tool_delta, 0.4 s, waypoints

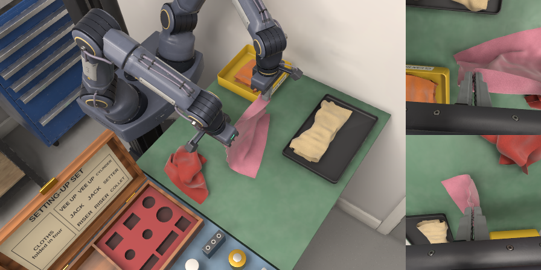R -32 909 582, 16 97 20, -78 0 62, 2. L 107 908 739, 0 100 0, -63 0 -78, 3. Camera 1091, -9 83 55, 99 10 0

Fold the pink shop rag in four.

R508534532500500500498 L466500533500500500497
